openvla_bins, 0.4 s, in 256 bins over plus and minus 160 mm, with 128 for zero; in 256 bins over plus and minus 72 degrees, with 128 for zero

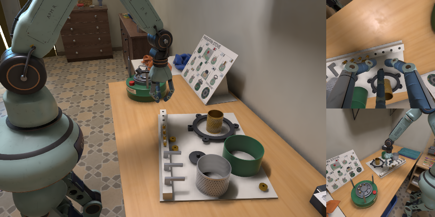R -10 -46 980, 1 84 54, 68 -40 62, 22, tips 0 -19 147, 17 9 146, -16 10 147. Base. Camera 644, -1 -85 -53

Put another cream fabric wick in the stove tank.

138 173 108 127 138 134 39 128 128 128 128 128 128 128 128 128 128 128 128
